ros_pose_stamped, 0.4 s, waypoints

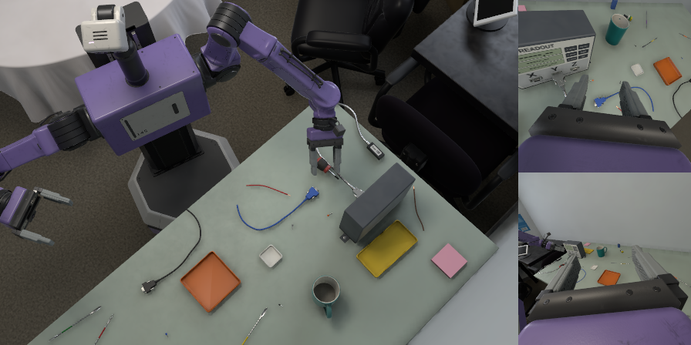R 397 -324 413, 70 71 -7, 71 -70 2, 94. L 506 369 185, 71 -33 -63, -32 -94 14, 57. Base. Camera 972 -7 1632, -35 13 -93, 45 89 -5
right_pose: {position: {x: 0.3967, y: -0.3239, z: 0.4131}, orientation: {x: -0.672, y: -0.290, z: -0.632, w: 0.255}}
right_gripper: {position: 0.0940}
left_pose: {position: {x: 0.5063, y: 0.3689, z: 0.1852}, orientation: {x: 0.895, y: -0.116, z: 0.411, w: 0.132}}
left_gripper: {position: 0.0575}
base: {forward: 0.0000, left: 0.0000, turn_left: 0.000}

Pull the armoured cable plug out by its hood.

right_pose: {position: {x: 0.3969, y: -0.3239, z: 0.4129}, orientation: {x: -0.671, y: -0.290, z: -0.632, w: 0.256}}
left_pose: {position: {x: 0.5163, y: 0.4433, z: 0.1318}, orientation: {x: 0.947, y: 0.085, z: 0.311, w: -0.012}}
left_gripper: {position: 0.0535}
base: {forward: 0.0002, left: 0.0000, turn_left: 0.000}
